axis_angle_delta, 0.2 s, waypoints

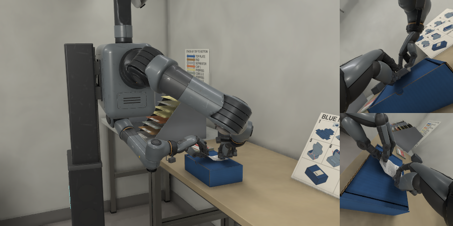R 460 14 868, 3 16 -99, 15 98 16, 0, tips 35 77 94, 30 111 120, 6 40 65, -13 38 59. L 380 61 901, 76 10 -64, -64 -8 -77, 0, tips 17 -42 123, 24 -54 124, 6 -54 123, -13 -48 120. Base. Camera -169 -1299 1344, 28 94 -18, 96 -29 -2

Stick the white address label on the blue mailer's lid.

right position: 0.0 0.0 -0.7; rotation: -0.98 0.18 -0.10 1.9; thumb: 0.0 -0.1 0.0; index: 0.0 -0.3 0.2; middle: 0.0 0.0 0.1; ring: 0.0 0.0 0.0
left position: 0.2 0.1 0.0; rotation: -0.59 0.80 -0.13 0.1; thumb: 0.0 -0.1 0.0; index: 0.0 0.0 0.0; middle: 0.0 0.0 0.0; ring: 0.0 0.0 0.0
base: 0.0 0.0 0.0
